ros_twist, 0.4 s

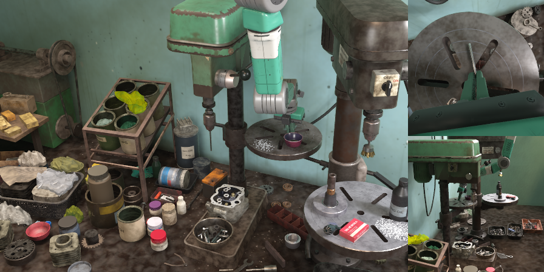R 436 154 464, 28 6 -96, 22 -98 0, 5. Base. Camera -1134 -771 1479, 65 58 -49, 64 -77 -5

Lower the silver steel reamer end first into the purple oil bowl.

twist: {linear: {x: -0.004, y: -0.004, z: 0.056}, angular: {x: 0.00, y: 0.02, z: 0.00}}
gripper: {position: 0.000}
cmd_vel: {linear: {x: 0.000, y: 0.000}, angular: {z: 0.000}}
